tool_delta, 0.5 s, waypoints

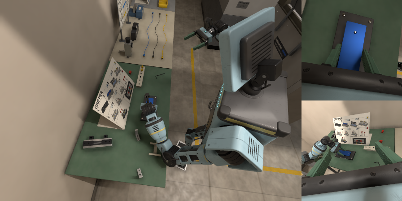R 292 582 808, -87 36 -34, -33 9 94, 110. L 47 942 537, 7 82 57, 99 0 -12, 51. Base. Camera 984, 5 85 53, 100 -6 0

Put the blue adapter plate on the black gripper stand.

R500500500 L497500505500500500490 B500500500
